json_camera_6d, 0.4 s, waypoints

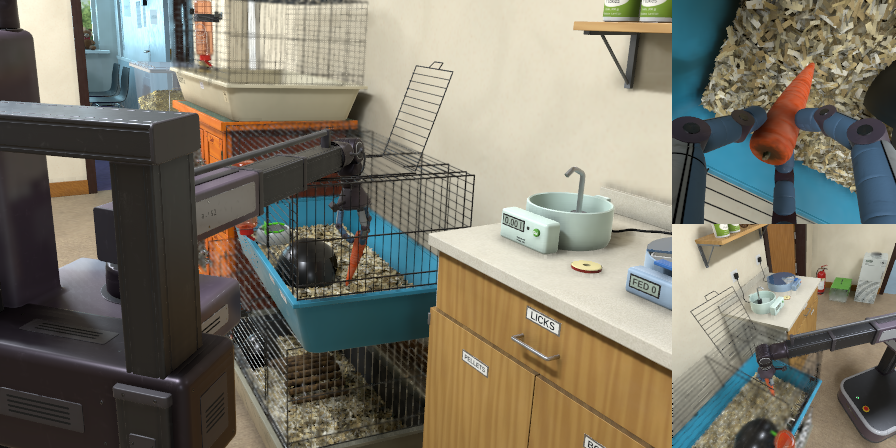R 62 39 1929, 12 96 27, -38 -20 90, 29, tips 0 -25 146, 17 9 145, -21 12 146. Camera 1367, 1 -96 -29
{"arm": {"position": [0.062, 0.039, 1.929], "rotation": [-0.918, 0.211, -0.336, -0.377, -0.203, 0.904], "gripper": 0.029, "thumb": [0.000, -0.025, 0.146], "index": [0.017, 0.009, 0.145], "middle": [-0.021, 0.012, 0.146]}}

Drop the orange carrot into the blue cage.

{"arm": {"position": [0.062, 0.039, 1.929], "rotation": [-0.918, 0.209, -0.336, -0.377, -0.203, 0.904], "gripper": 0.035, "thumb": [0.000, -0.028, 0.146], "index": [0.021, 0.011, 0.145], "middle": [-0.023, 0.013, 0.146]}}
